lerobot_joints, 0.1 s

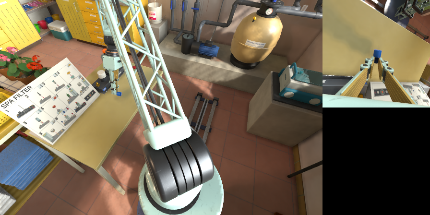R joints 43 54 98 19 47 111, 607 -426 864, -5 37 -93, -17 91 38, 14. Torso joints 199. Base. Camera 11 140 1623, 25 -57 -78, -92 -40 0
{"j1.pos": 43.0, "j2.pos": 53.9, "j3.pos": 98.5, "j4.pos": 19.5, "j5.pos": 46.6, "j6.pos": 111.1, "grip.pos": 8, "t1.pos": 199.3, "forward.pos": 0.0, "left.pos": 0.0, "turn_left.pos": 0.0}

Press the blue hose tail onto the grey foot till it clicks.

{"j1.pos": 48.9, "j2.pos": 56.3, "j3.pos": 96.7, "j4.pos": 38.0, "j5.pos": 54.6, "j6.pos": 89.4, "grip.pos": 5, "t1.pos": 199.3, "forward.pos": 0.0, "left.pos": 0.1, "turn_left.pos": 0.0}
